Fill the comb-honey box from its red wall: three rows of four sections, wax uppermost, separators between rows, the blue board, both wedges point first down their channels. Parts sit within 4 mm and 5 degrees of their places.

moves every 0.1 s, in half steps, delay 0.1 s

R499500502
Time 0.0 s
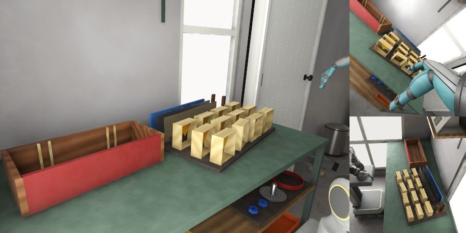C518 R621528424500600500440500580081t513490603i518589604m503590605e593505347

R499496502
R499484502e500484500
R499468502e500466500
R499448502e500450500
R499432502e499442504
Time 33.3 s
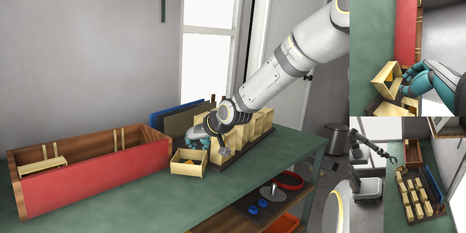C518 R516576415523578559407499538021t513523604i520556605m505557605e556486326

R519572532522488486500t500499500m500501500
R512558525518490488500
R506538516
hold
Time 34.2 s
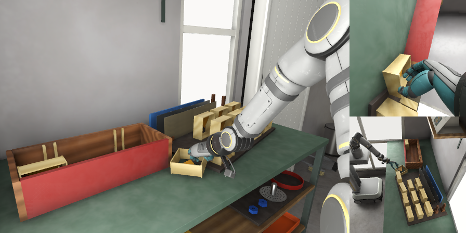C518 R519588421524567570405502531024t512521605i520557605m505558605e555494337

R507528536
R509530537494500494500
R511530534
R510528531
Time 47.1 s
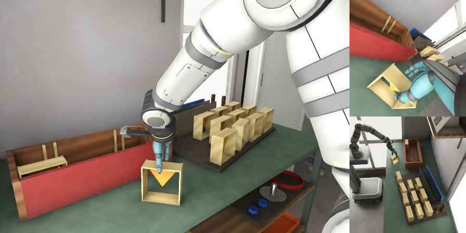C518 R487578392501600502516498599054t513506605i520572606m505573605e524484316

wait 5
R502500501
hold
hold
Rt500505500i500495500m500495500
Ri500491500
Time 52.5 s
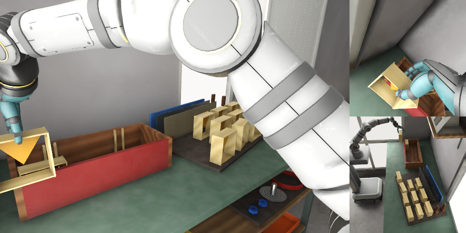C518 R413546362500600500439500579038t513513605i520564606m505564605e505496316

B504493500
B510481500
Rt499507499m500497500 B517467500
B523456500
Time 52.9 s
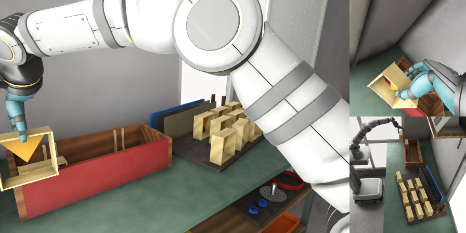C518 R415546366500600501439500579038t513513605i520564606m505564605e507496320

B527448501
B529445501
B529445500
B526450500
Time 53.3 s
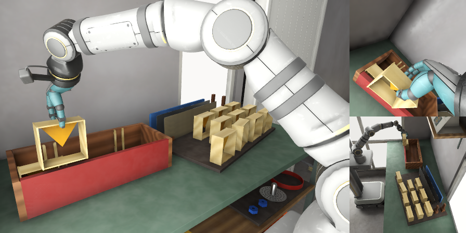C518 R425546389500600500439500579038t512513605i520564606m505564605e516496340

B521458500
B515470500
B509484500
hold
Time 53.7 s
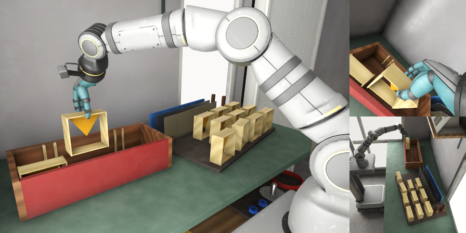C518 R433546406500600500439500579038t512513605i520564606m505564605e525496359

hold
Rt502507499
hold
hold
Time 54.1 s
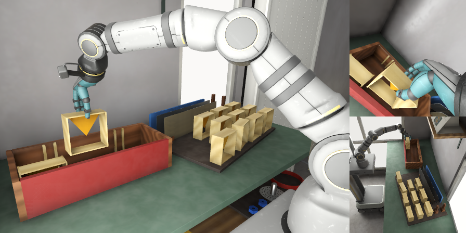C518 R432546405500600500439500579038t513513605i520564606m505564605e524496359

hold
R502500501
R502508501503502499500
R501520498504504501500
R499538497
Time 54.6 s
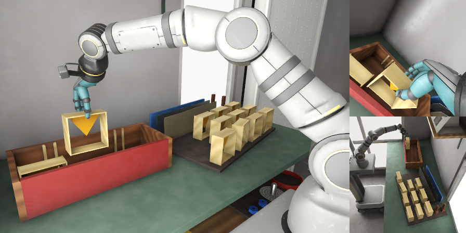C518 R432546405500600500439500579038t513513605i520564606m505564605e524496359

R498558496
R497576493
R496588492
R493590488
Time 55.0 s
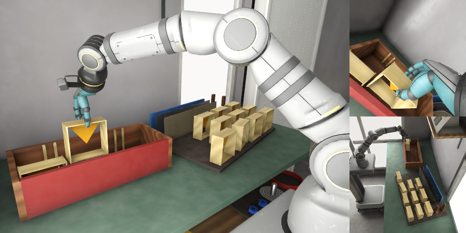C518 R432554405500600502440498580038t513513605i520564606m505564605e523497358

R493590488
R497582491
R500572493
R503558495
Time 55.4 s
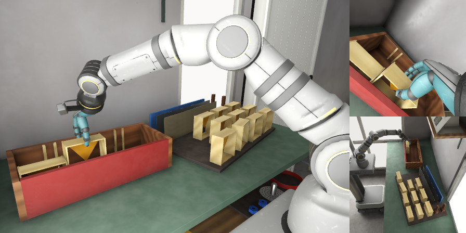C518 R431567403500600502440498580038t513513605i520564606m505564605e520500358

R504546498
R503530499
hold
hold
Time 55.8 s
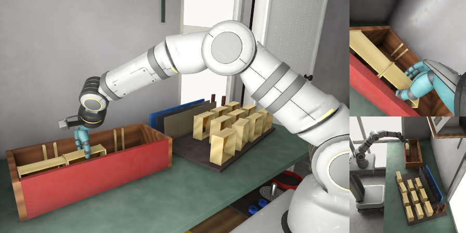C518 R431575402500600502440498580038t513513604i520564606m505564605e519501358

hold
R502504501t500505499i500497499
R502502501t500502500i500499500m500499500
R502500501t500499500i500501500m500501500
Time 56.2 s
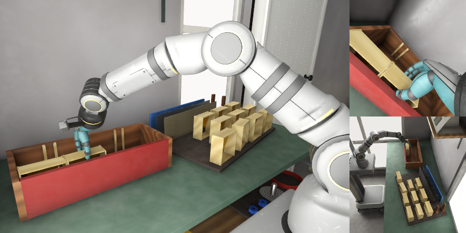C518 R431575402500600502440498580038t513513604i520564606m505564605e518502358

R502496501i500501500m500501500
R502486501t500497500i500502500m500502500
R504474501t500497500i500502500m500502500
R511464505t500494500i500506500m500506500
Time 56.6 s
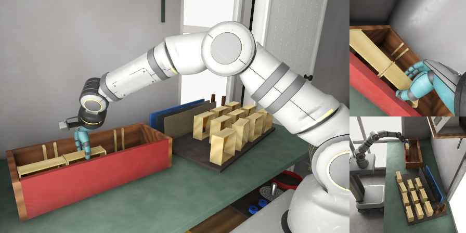C518 R431575402500600502440499580042t513512604i520566606m506566606e519501358

R524462511t500496500
R549472521500498500500
R574482533500496500500
R605490545500494500500
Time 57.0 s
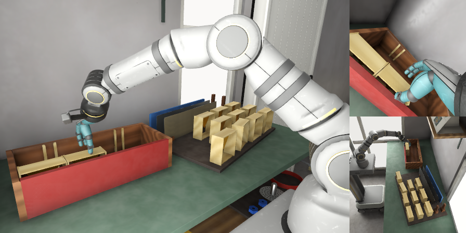C518 R433570403500600502440498580052t513507604i520571606m506571606e522498358

R626494554500492500500
R639498558500492500500
R644498561500492500500
R646500563498492499500
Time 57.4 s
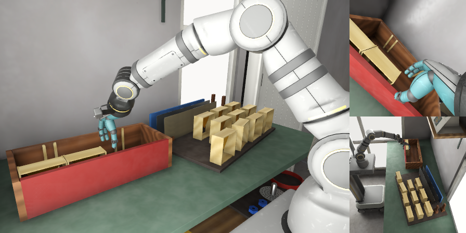C518 R450569410500600503437498578052t513507604i520572606m506572606e532490358

R646500563498492499500
R648500564498492499500
R646500563500492500500
R646498563500492500500
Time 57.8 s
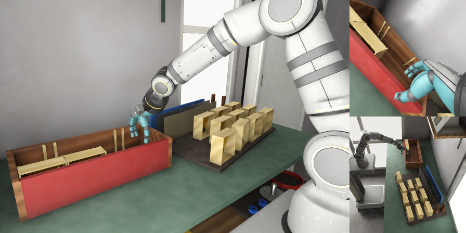C518 R472569420500600502434498575052t513507604i520572606m506572606e545484360

R646498563500492500500
R648498564500492500500
R649498565500492500500e605504523
R649498565500492500500
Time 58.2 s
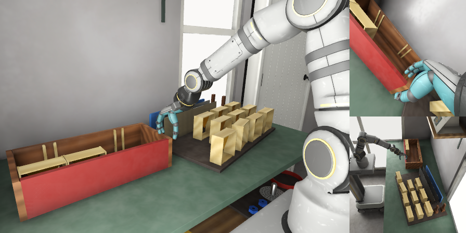C518 R493569429499600502431498572052t513507604i520572606m506572606e559482362

R649498565500492500500
R649498565500492500500
R648498564500492500500
R644498561500492500500
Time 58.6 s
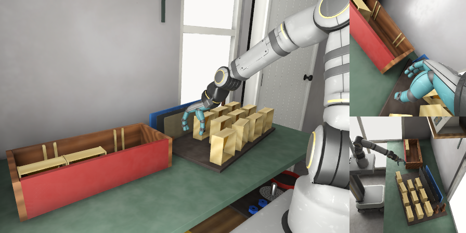C518 R515569438499600501428498569052t513507604i520572606m506572606e575484365

R637498559500492500500
R616500550
R592500538500494500500
R561500524
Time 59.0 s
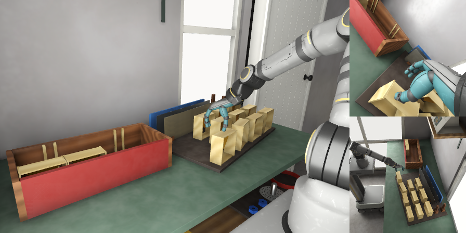C518 R535569447499600501425498566052t513507604i520572606m506572606e588489368

hold
R513500506
hold
hold
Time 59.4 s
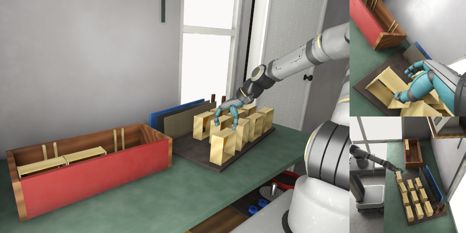C518 R543569450499600501424498565052t513507604i520572606m506572606e592492368

hold
hold
hold
R496500499
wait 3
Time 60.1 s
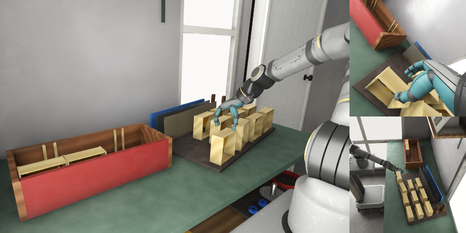C518 R543569450499600501424498565052t513507604i520572606m506572606e592492368

hold
R500516500t500499501i500501500m500501500
R500530500
R500540500t500499500
R500538500
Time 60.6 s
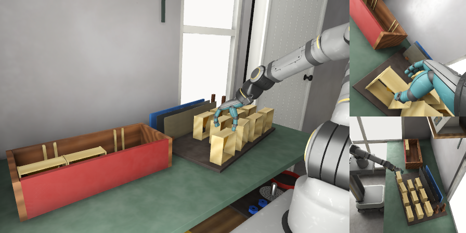C518 R543571450499600501424498565054t513506605i520572606m506572606e592492369

R500526500
R498514499
hold
hold
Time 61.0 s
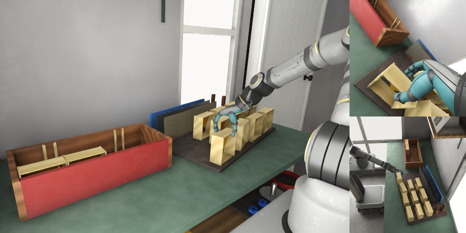C518 R543575450499600501424498565054t513506604i520572606m506573606e593494371

hold
Rt500503500i500498500m500497500
Rt500505500i500492500m500495500
R499502502t500505500i500496500m500495500
Rt500505500i500496500m500495500
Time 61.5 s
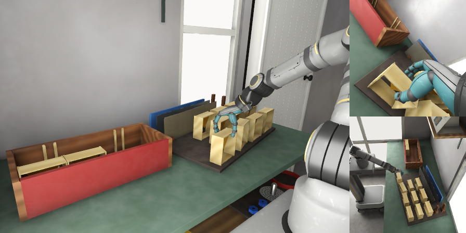C518 R542576450499600501424498565050t513508604i520570606m506570606e593494371

Rt500504500i500496500m500495500
Rt500504500
Rt500501500i500499500
Rt500506500i499498500m500497499
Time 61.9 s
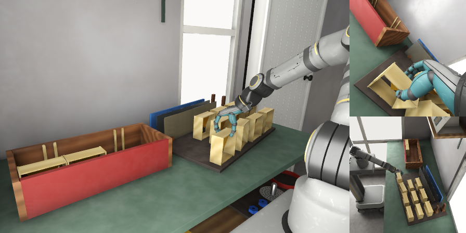C518 R542576450499600501424498565040t513512605i520565606m506565606e593494371

Rt500507499i499498499
Rt500508499i500496499m500496499
R500494500
R500474500i500496500
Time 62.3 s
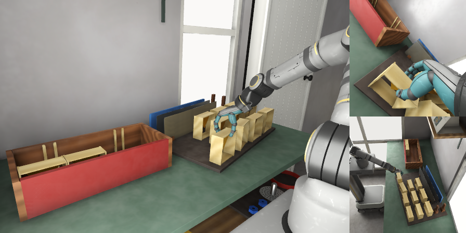C518 R542576450499600501424498565038t513513604i520564605m506564605e593494371

R500446500
R499412502
R497386501
R485376497498502499500
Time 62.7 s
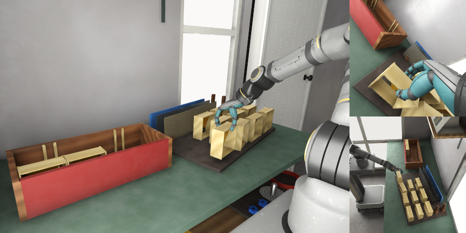C518 R543568450499600501424498565038t513513604i520564606m506564605e592492368

R471380490
R446400483497504501500
R422424476500504500500
R396452468500506500500
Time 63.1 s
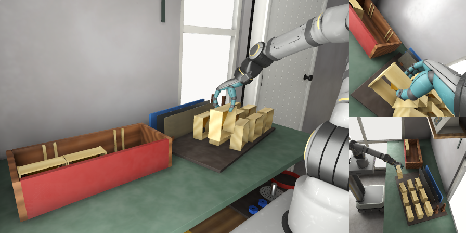C518 R538551448499600501425499566038t513513604i520564606m506564605e587486362

R378472463500508500500
R364488459500508500500
R359496455499510502500
R356498456499510502500
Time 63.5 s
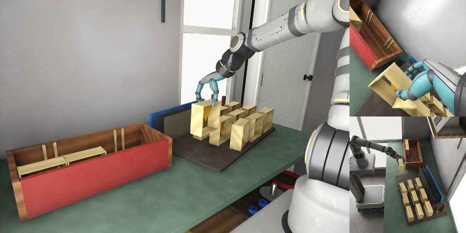C518 R518546442500600501428499569038t513513604i520564606m506564605e575481359

R357498454500510500500
R357498454500508500500
R357498454500508500500
R356498456500510500500
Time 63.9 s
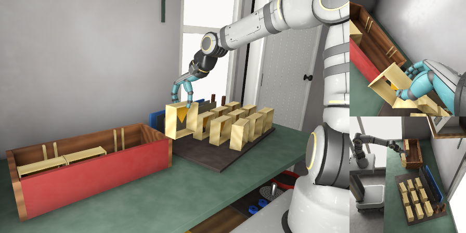C518 R499546436500600500431500572038t513513604i520564606m506564605e568481359

R356500456500510500500
R356500456500510500500e433524534
R357500454500510500500
R363500456500510500500
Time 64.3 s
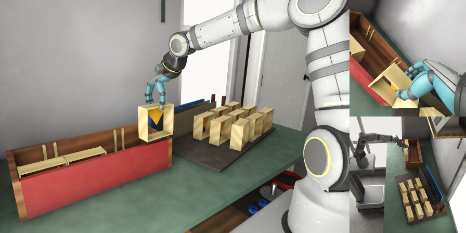C518 R478546429500600500434500575038t513513604i520564606m506564605e558483363

R371498459
R389500464500508500500t502507499
R413500472
R445500482
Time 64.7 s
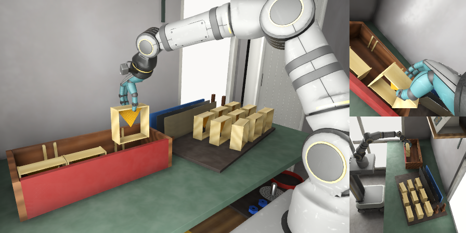C518 R459546423501600500438501578038t513513604i520564606m506564605e547488368

hold
hold
R498498499501500503500
Rt499507499
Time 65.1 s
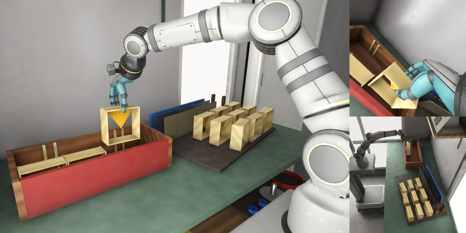C518 R453546421501600500439501579038t514513604i520564606m506564605e542490368

hold
R502500501500500500500
hold
R502508501501498498500
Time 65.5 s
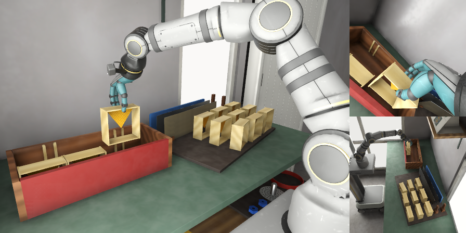C518 R453546421500600500439500579038t513513604i520564606m506564605e542490368

R502518501502494497500
R500538500
R498558499
R496576495
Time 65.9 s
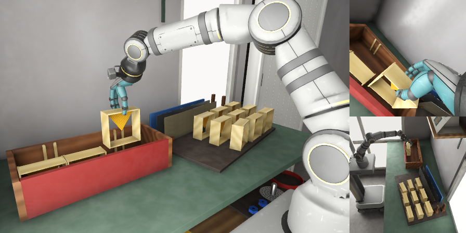C518 R453549421501600501437500578038t513513604i520564606m506564605e542490369

R494588491
R492592487
R493592488
R498582489
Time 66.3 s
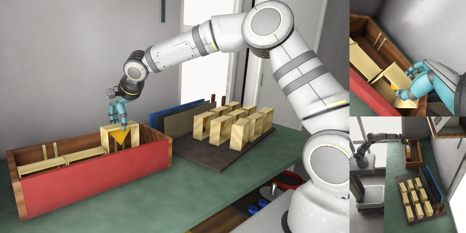C518 R452562420501600501437500577038t513513604i520564606m506564605e539492370

R500574493e483516510
R502560494
R502546497
R501530498
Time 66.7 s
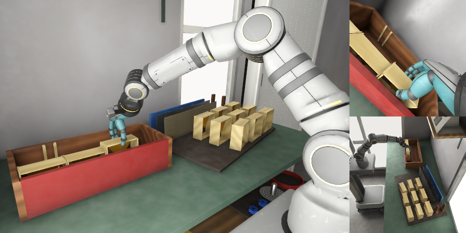C518 R452574419501600501437500577038t513513604i520564606m506564605e536495371

hold
R502506501
hold
hold
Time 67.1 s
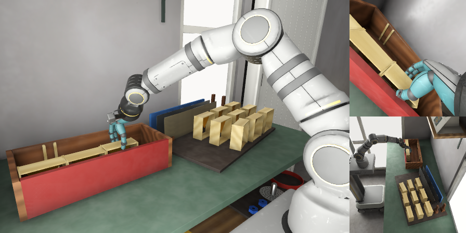C518 R452575418501600501436500577036t513514604i520563605m506563605e535495371

R501504503t500503500i500499500m499500500
R501502503t500499500i500502500m500502500
R501500503t500497500i500504500m500504500
R501498503t500496500i500504500m501504500
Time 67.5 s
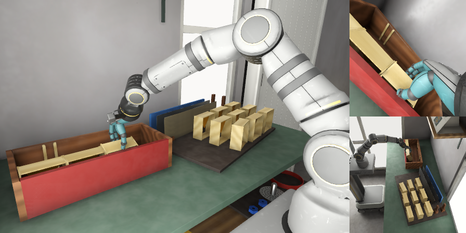C518 R452576418501600501436500577034t513515604i520562605m505562605e536495371

R501486503t500495500i500504500m500504500
R502474504t500495500i500504500m500504500
R509462508t500493500i500507500m500507500
R518460517500498500500t500496500m500505500
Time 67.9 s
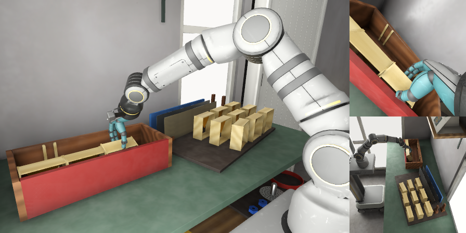C518 R452574419501600501437500577044t513511604i520567605m505567605e536495371

R537470535t500497501i500503500
R557482555500496500500
R579492575500494500500
R597496592501492503500
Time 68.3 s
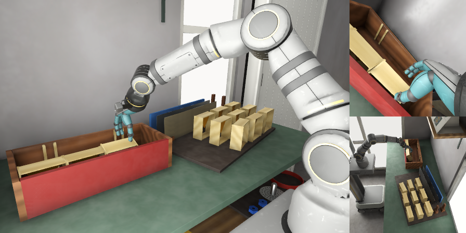C518 R457569424501600501436500576052t512507605i520572605m506571605e540493372

R607498602501490503500
R613500608499490502500
R613500611500490500500e583524552
R613498611500490500500e585534553
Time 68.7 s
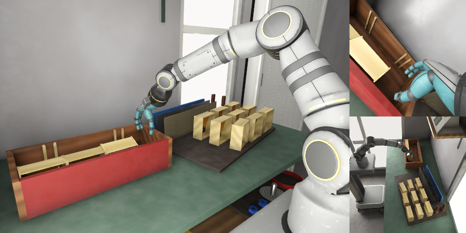C518 R473569439501600501432500573052t512507605i520572605m506571605e550493377

R613498611501492503500
R615498609501492503500
R615500609501492503500
R615500609500490500500
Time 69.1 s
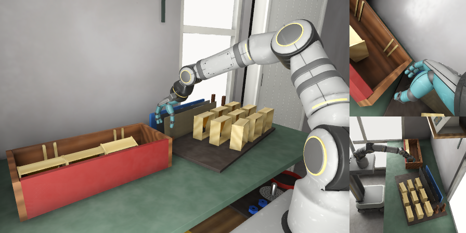C518 R489569455500600501429499570052t512507605i520572605m506571605e562499385

R611500607500490500500
R606500601500490500500
R590500585
R572502565500494500500
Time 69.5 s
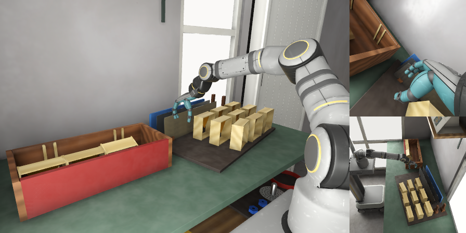C518 R506569471500600501425499566052t512507605i520572605m506571605e571508391

R547500541
hold
hold
hold
